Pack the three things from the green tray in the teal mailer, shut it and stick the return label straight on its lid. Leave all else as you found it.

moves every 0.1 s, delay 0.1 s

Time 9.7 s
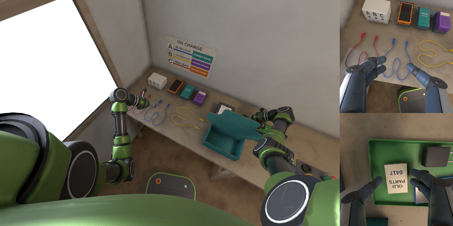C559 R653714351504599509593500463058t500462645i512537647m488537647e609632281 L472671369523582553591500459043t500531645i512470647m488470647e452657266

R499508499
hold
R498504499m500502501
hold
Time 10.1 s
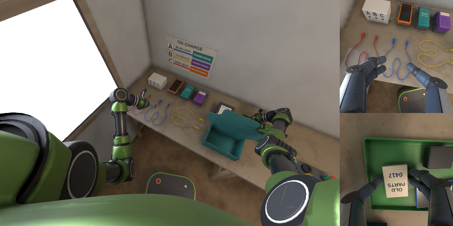C559 R654715352505599509593499462058t500462645i512537647m488536646e610630282 L472671369523582553591500459043t500531645i512470647m488470647e452657267

Rt500504500i500496500m500497501
Rt500505500i500495500m500496501
Ri500495500
R498504498501500501500t500505500i500495500m500495501
Rt500505500i500495500
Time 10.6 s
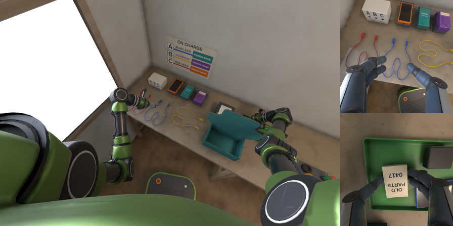C559 R654715352505599509593499462052t500465645i512532647m488536646e610630282 L472671369523582553591500459043t500531645i512470647m488470647e452657267

Ri500495500
Rt500502500i500498500m500498501
Rt500507499i500494499m500494500
Rt500513497i500489497m500490499
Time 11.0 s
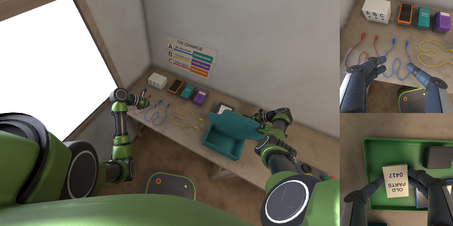C559 R654715352505599509593499462049t500467645i512531647m488535646e610630282 L472671369523582553591500459043t500531645i512470647m488470647e452657267

Rt500514497i500488497m500488499
Rt500513497i500486497m500488499
Ri500485497
hold
Rt500513497
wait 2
R497495498
R497486498
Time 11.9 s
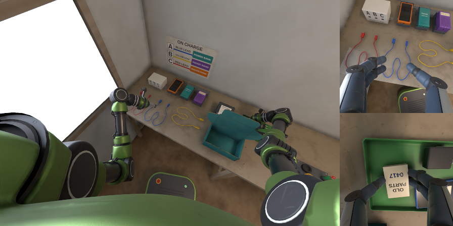C559 R654715352505599510593499462045t500470645i512531647m488532646e610631282 L472671369523582553591500459043t500531645i512470647m488470647e452657267

R500471495502500499500
R504459490504500495500
R506455479507501490500
R509455470510501486500
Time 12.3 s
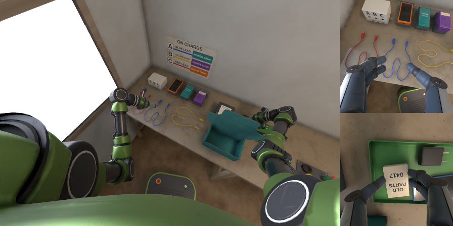C560 R654708350506599512593498462044t500470645i512531647m488531646e606636277 L472671368523582552591500459043t500531645i512470647m488470647e452657266

R511457460512502483500
R513458453513502482500
R511461448512502483500
R509464445511502484500
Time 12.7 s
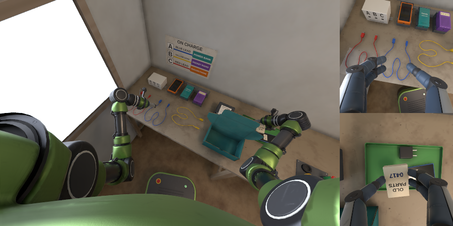C559 R658692338525594525590487460044t500470645i512531647m488531646e595648262 L472671369523582553591500459043t500531645i512470647m488470647e452657267

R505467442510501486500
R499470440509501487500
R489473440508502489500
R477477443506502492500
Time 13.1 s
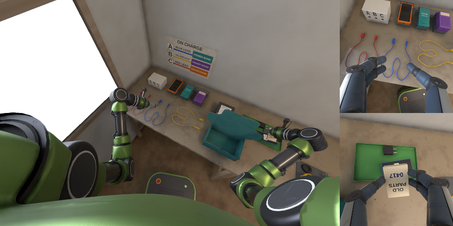C559 R661680319541584536587477456044t500470645i512531647m488531646e584655247 L472671369523582553591500459043t500531645i512470647m488470647e452657267

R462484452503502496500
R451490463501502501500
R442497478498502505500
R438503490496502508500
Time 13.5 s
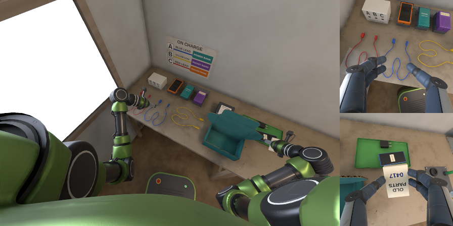C559 R650674302547579539584474452044t500470645i512531647m488531646e567658237 L472671369523582553591500459043t500531645i512470647m488470647e452657267

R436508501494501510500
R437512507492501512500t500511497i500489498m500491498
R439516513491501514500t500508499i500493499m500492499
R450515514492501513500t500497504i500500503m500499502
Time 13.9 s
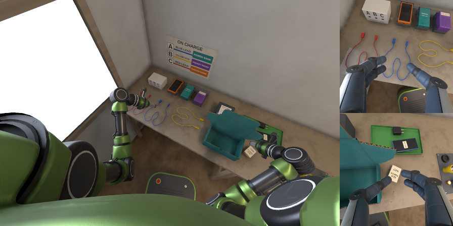C559 R626677301537587532586481452018t500484641i512516644m488521644e555658228 L472671369523582553591500459043t500531645i512470647m488470647e452657267

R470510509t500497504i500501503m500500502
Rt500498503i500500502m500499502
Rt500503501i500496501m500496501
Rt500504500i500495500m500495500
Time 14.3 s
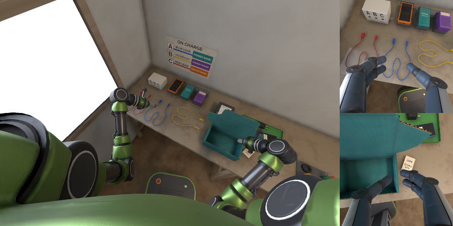C559 R615680304530592526587485452019t500482645i512516647m488520646e555658227 L472671369523582553591500459043t500531645i512470647m488470647e452657267

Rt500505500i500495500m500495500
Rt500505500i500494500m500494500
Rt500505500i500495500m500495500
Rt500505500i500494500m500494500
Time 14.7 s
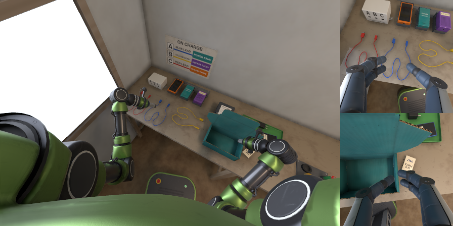C559 R615681304529592526587486452006t500488645i512509647m488513647e555658227 L472671369523582553591500459043t500531645i512470647m488470647e452657267

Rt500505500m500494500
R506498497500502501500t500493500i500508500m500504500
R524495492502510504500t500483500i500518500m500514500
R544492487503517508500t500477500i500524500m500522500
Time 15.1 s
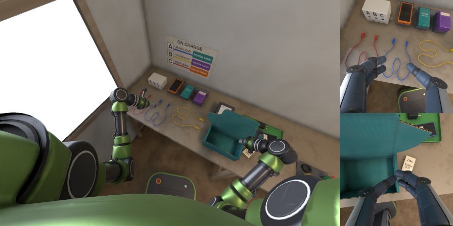C559 R616680304529592526587486452000t500491645i512507647m488509647e555658227 L472671369523582553591500459043t500531645i512470647m488470647e452657267

R557492486504523511500m500517500
R561494488503526513500
R562497495503530515500
R560501504502533516500
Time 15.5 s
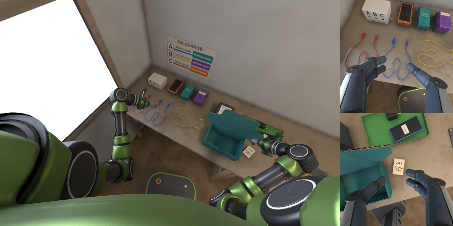C559 R633678300524594523573498432043t500469646i512529647m488529647e564658235 L472671369524582553591500459043t500531645i512470647m488470647e452657267

R555507518501534517500
R548512531500534516500
R540516542499531514500
R532519549498528511500
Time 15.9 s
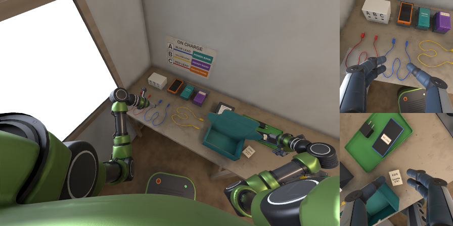C559 R655681307510598516534512407045t500468646i512531647m488531647e584655246 L472671369523582553591500459043t500531645i512470647m488470647e452657267

R526521553497525508500
R522522554497523506500
R520522555496522505500
R519522555496521504500
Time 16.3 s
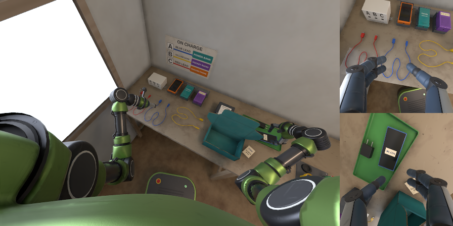C559 R663688322503599511506510401045t500468646i512531647m488531647e592652253 L472671369523582553591500459043t500531645i512470647m488470647e452657267

R519523556496521502500
R518526554496523501500
R516530550495527500500
R513529542495527500500
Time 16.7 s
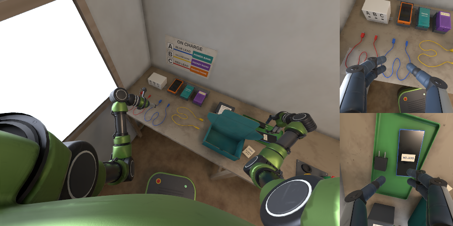C559 R672698344499600504475503403045t500468646i512531647m488531647e603641270 L472671369523582553591500459043t500531645i512470647m488470647e452657267

R507520526497518499500
R502508512
hold
hold
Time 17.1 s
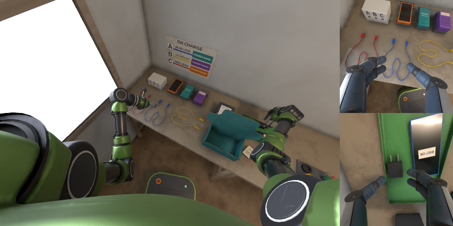C560 R675705352499600500455499410045t500468646i512531647m488531647e606636276 L472671368523582552591500459043t500531645i512470647m488470647e452657266

hold
hold
R501510499500500499500
R504520498
